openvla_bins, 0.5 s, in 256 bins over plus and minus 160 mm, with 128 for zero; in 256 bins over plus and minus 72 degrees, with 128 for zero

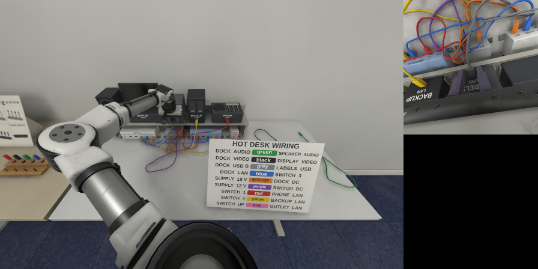R -159 -79 775, -1 41 91, -100 0 -1, 27. Base. Head 0 43. Camera 622, 0 -73 -68

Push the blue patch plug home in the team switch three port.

142 120 101 125 128 128 63 128 128 128 128 128
